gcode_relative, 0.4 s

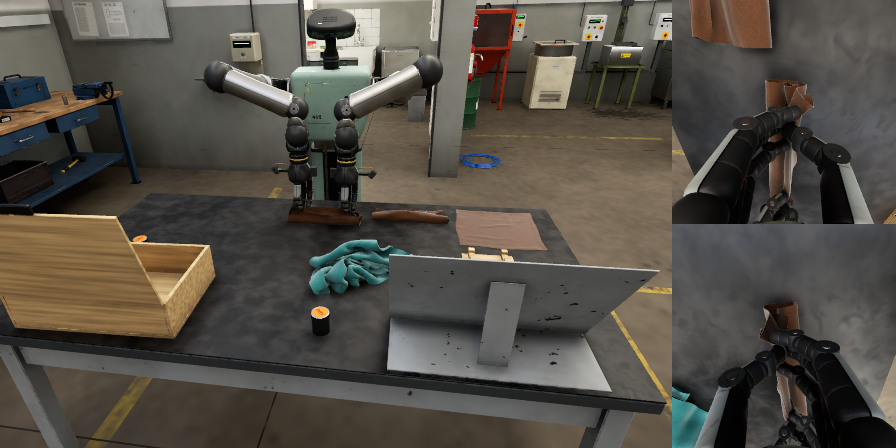R 504 -77 63, 6 0 -100, -99 13 -6, 0, tips 0 -8 145, 23 -6 142, 0 8 148, -23 -3 145. L 517 75 59, 5 -1 -100, 99 -12 5, 0, tips 0 8 144, 23 9 141, 0 -8 148, -23 3 144. Base. Camera 1799 142 666, -88 -7 -46, -7 100 -3

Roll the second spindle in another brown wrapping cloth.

T1 G91 G1 X-23.5 Y3.1 Z-9.3 A-0.3 B-1.3 C0.2 S0.1
T2 G91 G1 X-23.4 Y2.5 Z-9.0 A-0.3 B-1.4 C-0.2 S0.0
